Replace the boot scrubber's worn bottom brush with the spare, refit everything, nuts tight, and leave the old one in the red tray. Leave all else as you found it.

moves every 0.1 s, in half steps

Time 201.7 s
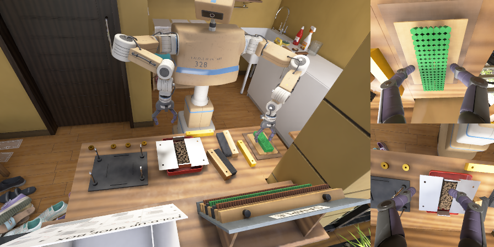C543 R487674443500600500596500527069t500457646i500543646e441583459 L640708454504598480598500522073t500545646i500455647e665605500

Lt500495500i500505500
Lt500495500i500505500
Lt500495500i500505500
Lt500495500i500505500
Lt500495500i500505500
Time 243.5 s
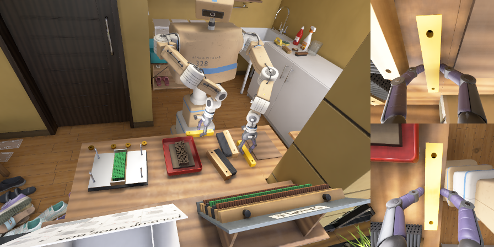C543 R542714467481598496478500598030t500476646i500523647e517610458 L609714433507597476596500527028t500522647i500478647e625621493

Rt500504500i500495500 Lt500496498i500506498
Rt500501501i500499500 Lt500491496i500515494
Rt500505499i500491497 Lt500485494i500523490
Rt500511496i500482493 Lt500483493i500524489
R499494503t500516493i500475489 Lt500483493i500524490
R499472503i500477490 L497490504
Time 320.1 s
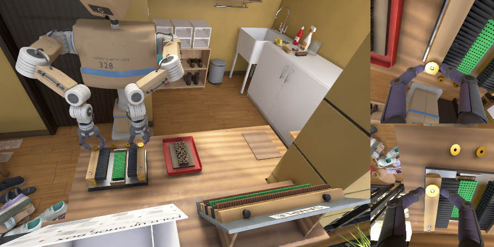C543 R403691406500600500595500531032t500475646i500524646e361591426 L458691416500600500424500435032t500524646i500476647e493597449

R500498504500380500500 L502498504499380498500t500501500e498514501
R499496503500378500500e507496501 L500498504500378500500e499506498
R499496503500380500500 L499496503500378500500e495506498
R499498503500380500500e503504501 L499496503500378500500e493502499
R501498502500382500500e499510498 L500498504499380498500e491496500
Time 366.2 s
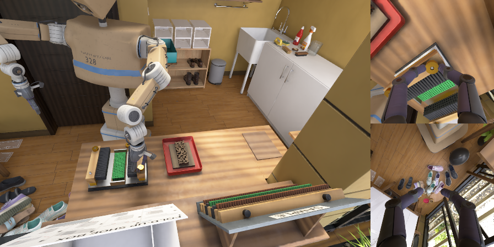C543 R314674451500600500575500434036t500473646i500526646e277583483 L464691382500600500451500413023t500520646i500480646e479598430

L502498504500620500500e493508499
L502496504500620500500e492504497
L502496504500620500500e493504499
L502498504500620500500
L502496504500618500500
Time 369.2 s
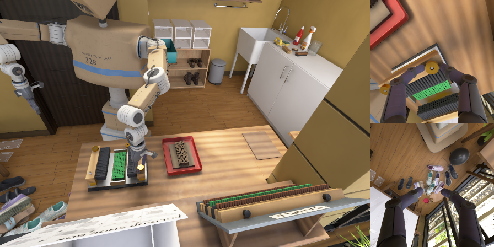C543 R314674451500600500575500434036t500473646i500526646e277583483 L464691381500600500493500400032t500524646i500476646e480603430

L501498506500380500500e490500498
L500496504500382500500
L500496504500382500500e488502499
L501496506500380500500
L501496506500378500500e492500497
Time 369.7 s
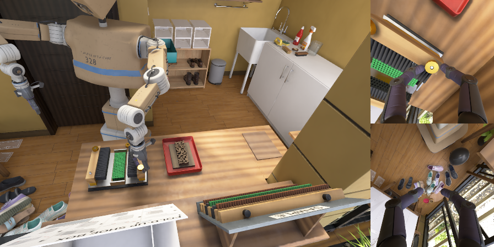C543 R314674451500600500575500434036t500473646i500526646e277583483 L464691381500600500580500439032t500525646i500476646e479603430

L503498505500380500500
L502496504500380500500e488500499
L501498506500382500500
L501496506500382500500e492502497
L503498505500380500500e492496497
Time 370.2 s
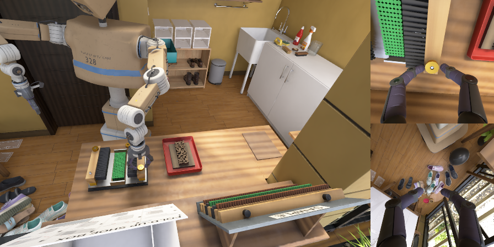C543 R314674451500600500575500434036t500473646i500526646e277583483 L464691381500600500590500543032t500525646i500476646e479603430

L500498504500378500500
L501496506500378500500e490502498
L501498506500378500500
L500496504500380500500e491500500
L501498506500378500500
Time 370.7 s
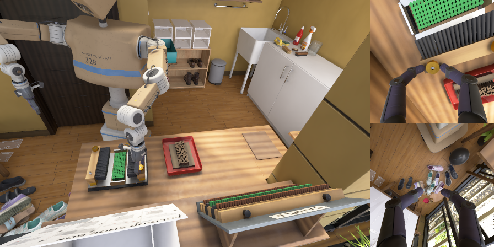C543 R314674451500600500575500434036t500473646i500526646e277583483 L464691381500600500502500600032t500525646i500476646e479603430

L503496505500380500500
L503498505500386500500e487510502
L501498506500428500500
hold
hold
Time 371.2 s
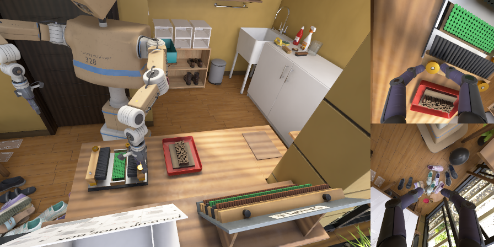C543 R314674451500600500575500434036t500473646i500526646e277583483 L464691381500600500440499580032t500525646i500476646e479604430

L501498506500500500500
hold
Lt500494499i500504500
hold
L501496506499502498500t500494500i500504501
L503496505499506498500t500499500i500499500
L502496504500508500500t500495498i500507497
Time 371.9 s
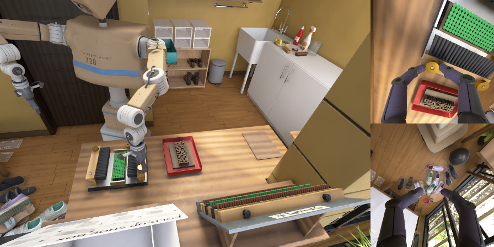C543 R314674451500600500575500434036t500473646i500526646e277583483 L464691382500600500443500582027t500522647i500478647e479604430

L502498504500514500500t500490496i500515495
L503498505498528501500t500486494i500519493
L503496505498564501500t500486495i500517494
L503496505500598500500t500486495i500517494
L502496504500614500500
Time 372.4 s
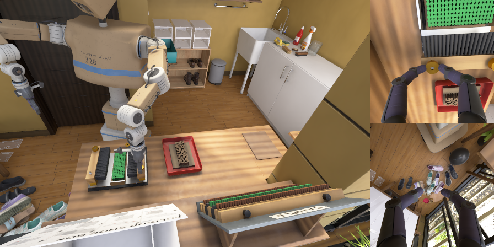C543 R314674451500600500575500434036t500473646i500526646e277583483 L464691381500600500495500600023t500521646i500481646e480603430

L502496504500618500500
L503496505500620500500
L503496505500620500500
L502496504502618499500
L502496504502616499500
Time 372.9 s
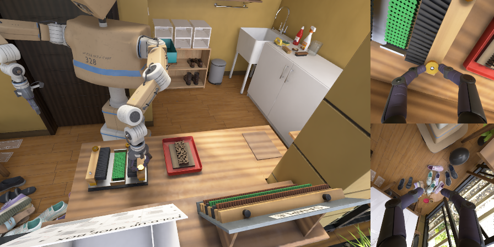C543 R314674451500600500575500434036t500473646i500526646e277583483 L464691382500600500586500551023t500520646i500480646e480599430

L502496504500618500500e491500500
L502496504500620500500
L502496504500618500500e491504500
L502496504500620500500e491506500
L502496504500618500500e492508502
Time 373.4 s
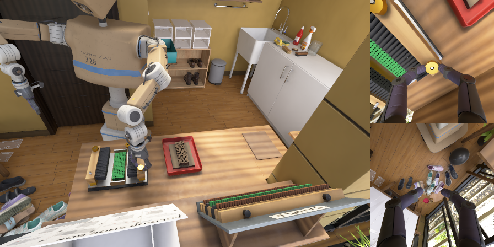C543 R314674451500600500575500434036t500473646i500526646e277583483 L464691382500600500584500446023t500520646i500480646e479598430

L502496504500622500500t500488496i500519493
L502496504500618500500e490504498
L502496504500618500500e490508498
L502496504500618500500e490506498
L502496504500620500500e490502498
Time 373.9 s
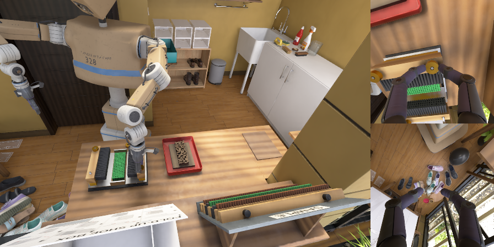C543 R314674451500600500575500434036t500473646i500526646e277583483 L464691382500600501480501402023t500520646i500480646e479598430

L502496504498620501500e497502499
L502496504498620501500e497502499
L502498504500622500500e490504498
L502496504500618500500e490504498
L502496504500618500500e491506500
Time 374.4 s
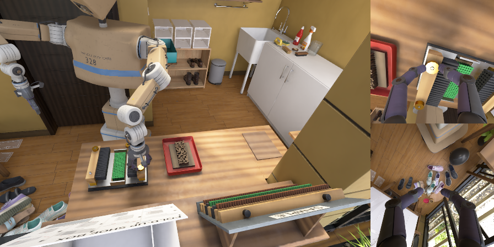C543 R314674451500600500575500434036t500473646i500526646e277583483 L464691382500600500407500462023t500520646i500480646e479598430

L502498504500622500500
L502496504500620500500e490496498
L502496504500612500500
L502496504500570500500
hold
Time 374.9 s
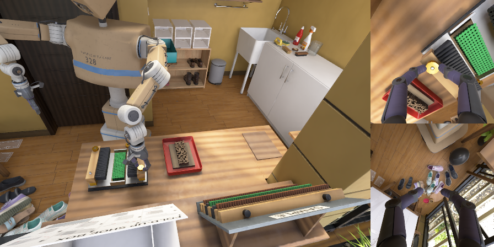C543 R314674451500600500575500434036t500473646i500526646e277583483 L464691382500600500411500546023t500521646i500481646e479596430

hold
Lt500491497i500512496
Lt500495498i500507498
L503496505t500498499i500502499
L503496505500496500500t500501500i500499500
L501498506500490500500t500502500i500497500
L500498504500478500500t500502500i500497500
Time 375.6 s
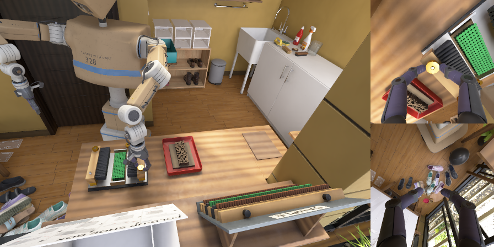C543 R314674451500600500575500434036t500473646i500526646e277583483 L464691382500600500410500543028t500523646i500479646e479596430

L500498504500444500500
L500498504498410501500t500501500
L502498504498390501500i500499500
L502498504500388500500
L500498504500386500500i500499500
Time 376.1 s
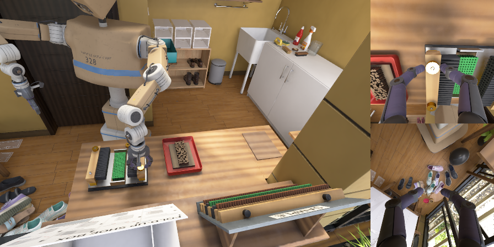C543 R314674451500600500575500434036t500473646i500526646e277583483 L464691381500600500406500466032t500525646i500476646e480600430

L500498504500388500500
L503498505500388500500
L501496506500388500500
L501498506500388500500e491502500
L501498506500388500500
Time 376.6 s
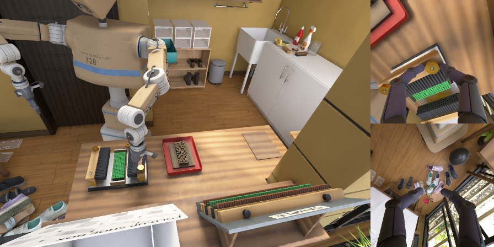C543 R314674451500600500575500434036t500473646i500526646e277583483 L464691381500600500482500402032t500525646i500476646e479603430

L501496506500388500500e492500497
L501496506500388500500
L502496504499386498500e488500499
L503498505500386500500
L501498506500386500500e490502498
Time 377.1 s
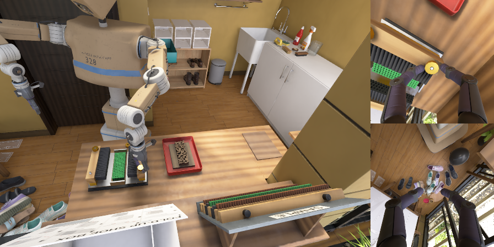C543 R314674451500600500575500434036t500473646i500526646e277583483 L464691381500600500575500434032t500525646i500476646e479604430

L501498506500388500500
L500496504500386500500e488498499
L503498505500386500500
L503496505500386500500e490502498
L501498506500386500500e491500500
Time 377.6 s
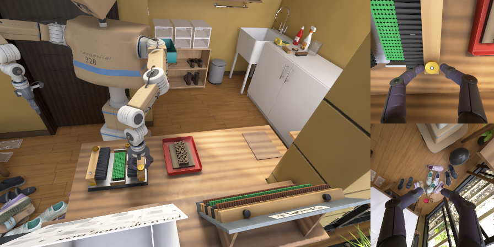C543 R314674451500600500575500434036t500473646i500526646e277583483 L464691382500600500595500532032t500525646i500476646e479604430

L500498504500388500500
L500498504500388500500e489500501
L501498506500386500500
L501496506500396500500e494500501
L503498505500432500500
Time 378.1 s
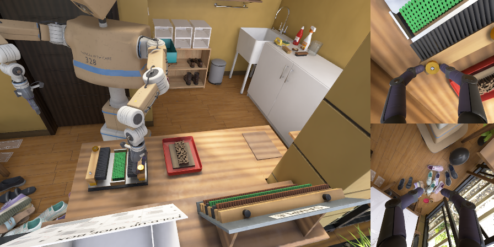C543 R314674451500600500575500434036t500473646i500526646e277583483 L464692382500600501522499598032t500525646i500476646e479603430

hold
hold
hold
L501496506
Lt500494500i500505500
hold
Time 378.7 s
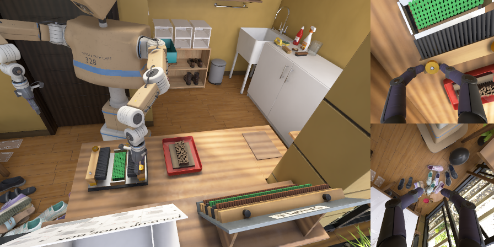C543 R314674451500600500575500434036t500473646i500526646e277583483 L464691382500600501512500599030t500523646i500477646e479603430

Lt500494500i500505500
Lt500498499i500501500
Lt500488495i500517494
Lt500477489i500532484
L500498504500506500500t500470484i500541476
L500496504498542501500t500471485
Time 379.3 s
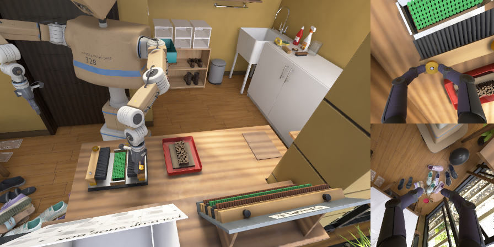C543 R314674451500600500575500434036t500473646i500526646e277583483 L464692382500600501518499598021t500519645i500481646e479603430

L500496504498582501500t500471485
L502496504500602500500
L500496504500606500500
L500496504500606500500
L500496504500606500500
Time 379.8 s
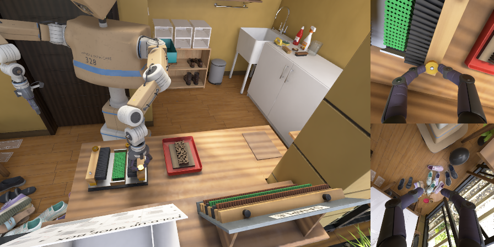C543 R314674451500600500575500434036t500473646i500526646e277583483 L464692382500600500590500544021t500518645i500481646e480600430

L500496504500606500500
L500496504500606500500e489502501
L501496506500606500500
L501496506500606500500e493506499
L501496506500606500500
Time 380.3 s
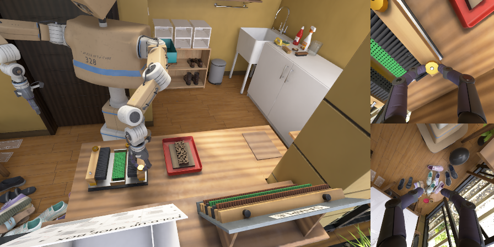C543 R314674451500600500575500434036t500473646i500526646e277583483 L464692381500600500582500442021t500518645i500481646e480598430

L501496506500602500500e492508497
L503496505500578500500
L503496505500556500500
L503496505500544500500e491506500
L503496505500540500500
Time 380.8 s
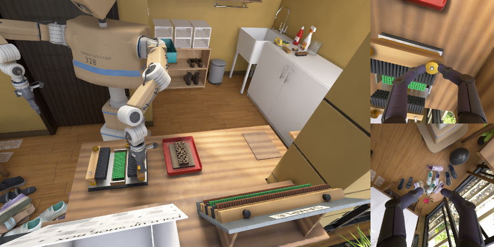C543 R314674451500600500575500434036t500473646i500526646e277583483 L464692381500600500543500410021t500518645i500481646e480599430

L503496505500540500500
L503496505499540498500e490506498
L503496505499540498500
L503496505500540500500
L503496505500542500500
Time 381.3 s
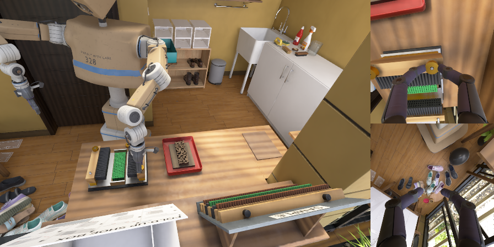C543 R314674451500600500575500434036t500473646i500526646e277583483 L464692381500600500508500400021t500518645i500481646e479598430

L503496505500540500500e492506497
L503496505500540500500
L503496505500542500500
L503496505500542500500e492506502
L503496505500540500500
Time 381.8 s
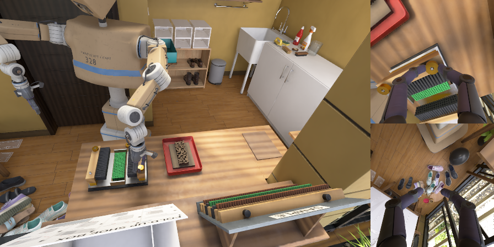C543 R314674451500600500575500434036t500473646i500526646e277583483 L464692381500600500471500404021t500518645i500481646e480599430

L503496505500530500500
L503496505500520500500
L503496505500514500500
L503496505500514500500
L503496505500514500500e491510500
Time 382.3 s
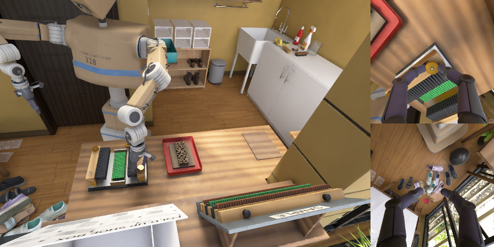C543 R314674451500600500575500434036t500473646i500526646e277583483 L464692381500600500454500411021t500519645i500481646e480598430

L503496505500516500500
L503496505500524500500
L503496505500534500500
L503496505500530500500
L503496505500520500500
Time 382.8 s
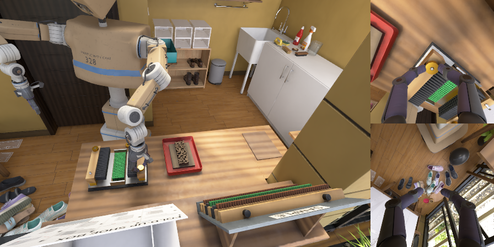C543 R314674451500600500575500434036t500473646i500526646e277583483 L464692382500600500436500423021t500519645i500481646e479598430

L503496505500514500500e491508500
L503496505500514500500
L503496505500516500500
L503496505500516500500
L503496505500514500500
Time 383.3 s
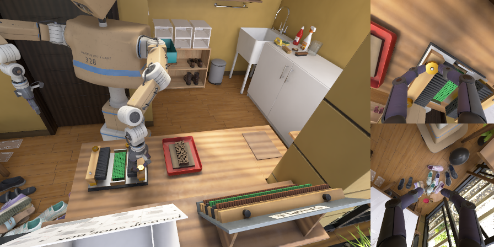C543 R314674451500600500575500434036t500473646i500526646e277583483 L464692381500600500427500432021t500519645i500481646e479598430

L503496505499514498500
L503496505499514498500e490508498
L503496505500516500500
L503496505500516500500
L503496505500516500500
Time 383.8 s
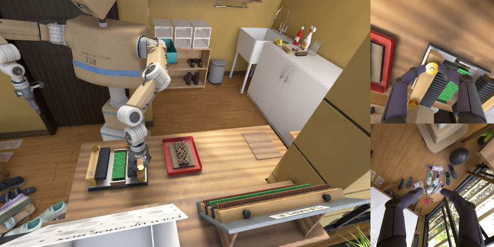C543 R314674451500600500575500434036t500473646i500526646e277583483 L464692381500600500419500441021t500519645i500481646e479599430

L501496506500514500500
L501496506500514500500
L501496506500516500500
L502496504500496500500
hold
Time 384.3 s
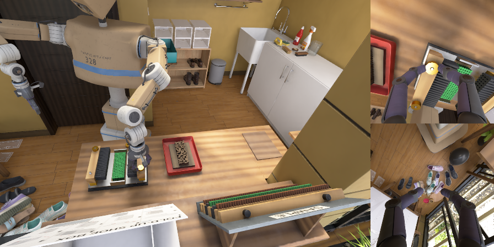C543 R314674451500600500575500434036t500473646i500526646e277583483 L464692381500600500417500444021t500519645i500481646e479598430

hold
hold
hold
R510502502500484500500t500499500i500501500 Lt500485494i500522491
R521510501500466500500 Lt500501500i500501500
R533518499500442500500 Lt500502500i500498500
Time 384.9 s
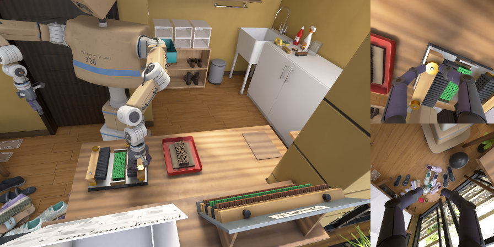C543 R316676451500600500585500447037t500473646i500526646e278583482 L464692381500600500417500444024t500521646i500480646e479599430

R541524497500422500500 L501494506t500503500i500496500
R547528497500408500500 L500484509t500505500i500495500
R550530497500406500500e541510457 L500472513500504500500t500505500
R551530499500404500500e542510459 L500470531500512500500
R553530498499402498500e546512462 L499472552500522500500t500501500
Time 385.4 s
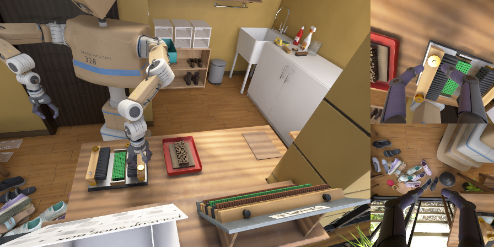C543 R329684450500600501596500530037t500472646i500527646e287586472 L464687386500600500414500449035t500527646i500475646e483594431

R553530498499402498500 L499474570500528500500
R550530497498404501500 L497470580501532502500
R550530497498402501500 L495468585503536501500
R550532497499404498500 L494470583502536499500
R550532497499402498500e557516471 L495470585502536499500
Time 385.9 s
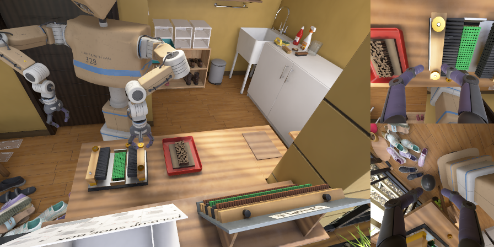C543 R343693448500600501537499593037t500472646i500527646e300591463 L462680406500600499402500478035t500527646i500475646e499586437

R548530498500402500500e558510473 L494470583503536501500
R543526496498412501500e552512479 L495472576503534501500
R537522497499430498500e544512485 L498478564502528499500
R522514500499452498500 L496484547504520498500
R514506502499472498500 L495488530503512501500
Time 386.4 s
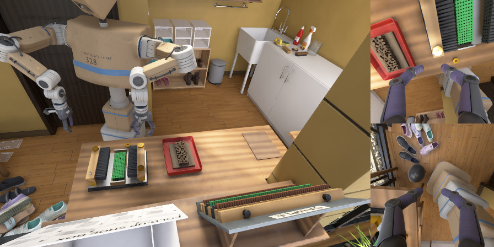C543 R353700447500600500473500596037t500472646i500527646e313593458 L462674422500600499400500503035t500527646i500475646e506582441

R504502503499488498500 L496492515503506501500
hold
hold
hold
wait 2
R496496502 L497498504
